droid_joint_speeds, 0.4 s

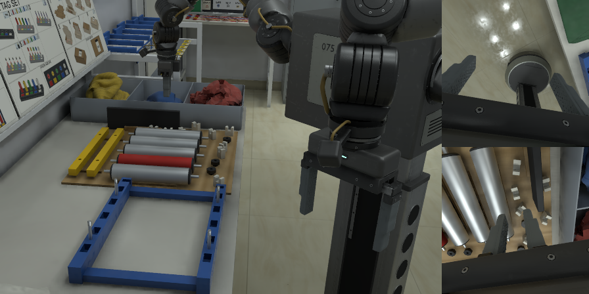R joints 38 125 -85 98 -47 22 -63, 76 -748 178, 0 0 -100, -71 -71 0, 24. L joints 129 27 -129 90 -72 34 147, 564 288 333, 0 0 -100, 0 -100 0, 110. Torso joints 756. Base. Camera 1097 598 691, -64 -66 -39, -73 68 3

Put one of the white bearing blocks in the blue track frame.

[0.16, -0.27, -0.42, -0.08, 0.29, -0.21, 0.00, 0.78, 0.00, 0.00, 0.00, 0.00, 0.00, 0.00, 0.00, 0.00, 0.000, 0.000, 0.000, 0.000]
